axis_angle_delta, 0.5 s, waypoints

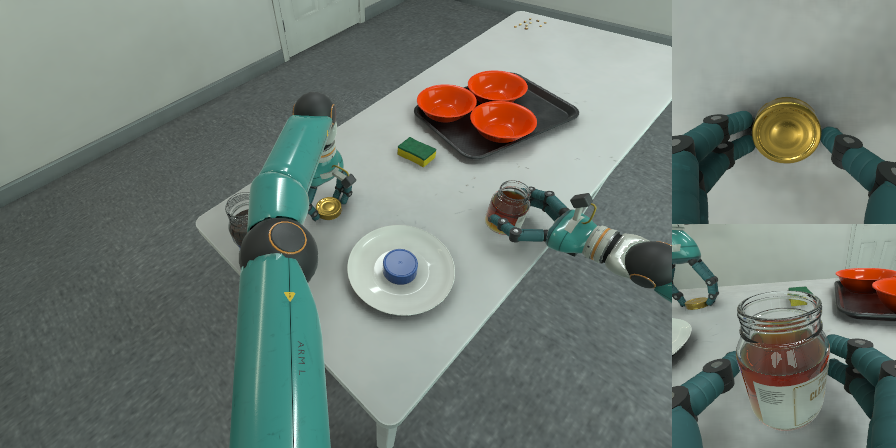R 671 -104 46, 71 67 -21, 68 -73 -1, 67, tips 0 -42 145, 12 41 147, -12 42 146. L 728 259 16, 1 0 -100, -70 71 -1, 56, tips 0 40 145, 12 -34 146, -12 -32 147. Camera 178 176 611, 64 8 -77, 3 -100 -9

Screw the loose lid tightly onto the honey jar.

right position: 0.0 0.0 0.0; gripper: 4.7; thumb: 0.0 3.7 -1.0; index: 0.0 -2.9 -0.6; middle: 0.0 -3.0 -0.6
left position: 0.0 0.0 -0.2; rotation: 0.17 0.84 -0.51 0.1; gripper: 3.7; thumb: 0.0 -2.7 -0.7; index: 0.0 2.1 -0.4; middle: 0.0 2.0 -0.5
